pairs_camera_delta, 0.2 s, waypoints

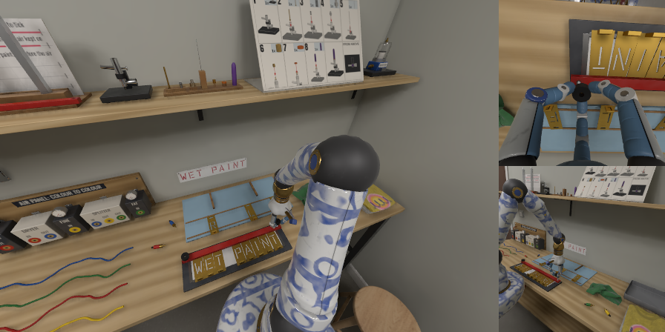R 122 241 746, 0 79 61, -99 -7 9, 24, tips 0 -20 147, 18 10 146, -16 10 147. Base. Camera 1577, 0 -78 -62

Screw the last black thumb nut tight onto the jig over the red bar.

position x=+4 y=+3 z=+7 rotation rx=+0.0 ry=-0.4 rz=-0.3 grip=-15 thumb thumb_x=+0 thumb_y=+7 thumb_z=-3 index index_x=-6 index_y=-5 index_z=-3 middle middle_x=+7 middle_y=-6 middle_z=-4 | base forward=+0 left=-1 turn_left=+0.0
